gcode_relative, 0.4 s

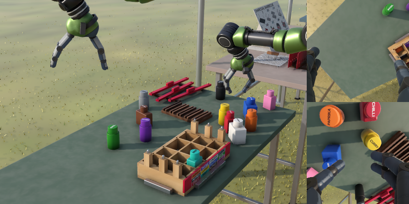R 263 -395 929, 10 -9 -99, 96 27 8, 45, tips 0 -32 146, 12 31 147, -12 30 147. L 736 88 1164, 17 -2 -99, -92 -36 -15, 126, tips 0 75 145, 12 -74 147, -12 -74 147. Base. Camera 310 1200 1529, 17 -91 -39, -98 -18 -1

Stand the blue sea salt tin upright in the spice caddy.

T1 G91 G1 X-44.7 Y-43.0 Z-8.4 A4.3 B4.0 C5.5 S44.6
